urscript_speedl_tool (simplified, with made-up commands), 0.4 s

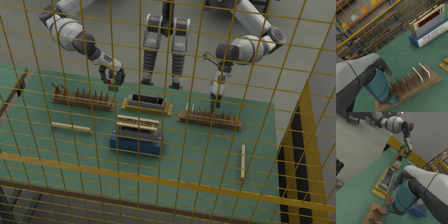R -188 1264 1428, 1 100 -2, 99 -1 -15, 29, tips 21 24 153, 22 91 154, 8 55 80. L 297 1309 1349, -1 100 -1, 15 1 99, 43, tips 22 -14 154, 22 -101 155, 9 -54 93. Base. Camera 1420, 4 71 70, 100 -6 0

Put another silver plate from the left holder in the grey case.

right: speedl(in_tool([-0.006, 0.261, 0.004, -0.02, 0.02, -1.92]), a=5)
right: rq_move(226)
right: set_thumb([0.000, 0.000, 0.000])
right: set_index([0.000, 0.000, 0.000])
right: set_middle([0.000, 0.000, 0.000])
left: speedl(in_tool([-0.154, -0.014, 0.000, -0.01, 0.00, 0.00]), a=5)
left: rq_move(163)
left: set_thumb([0.000, 0.000, 0.000])
left: set_index([0.000, 0.000, 0.000])
left: set_middle([0.000, 0.000, 0.000])
set_base([0.000, 0.000, 0.000])
